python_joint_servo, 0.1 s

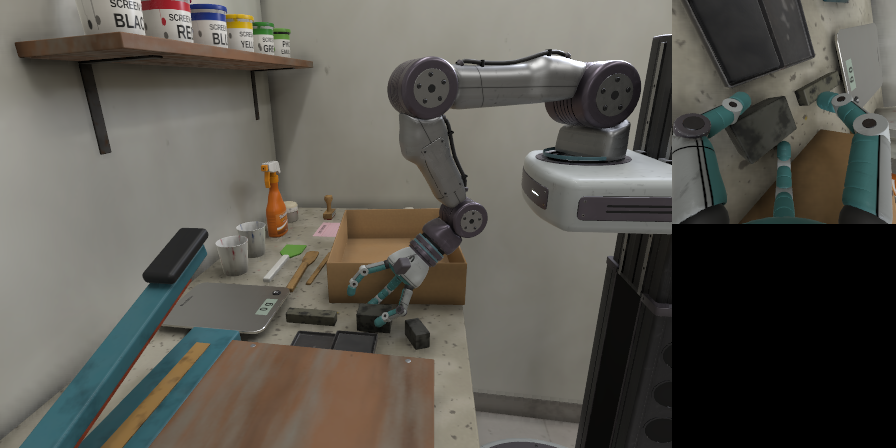R joints -22 78 130 -77 66, 420 150 894, 70 29 -66, 59 -75 30, 66, tips 0 -40 123, 34 20 123, -34 20 123. Torso joints 779. Camera 313 787 1270, 23 -92 -32, -97 -22 -5
arm.servo_j([-0.392, 1.370, 2.266, -1.350, 1.159])
arm.gripper.move(0.066)
arm.move_thumb(0.000, -0.040, 0.123)
arm.move_index(0.034, 0.020, 0.123)
arm.move_middle(-0.034, 0.020, 0.123)
torso.move(0.779)

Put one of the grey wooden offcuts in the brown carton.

arm.servo_j([-0.392, 1.377, 2.261, -1.350, 1.159])
arm.gripper.move(0.047)
arm.move_thumb(0.000, -0.034, 0.123)
arm.move_index(0.027, 0.016, 0.122)
arm.move_middle(-0.027, 0.016, 0.122)
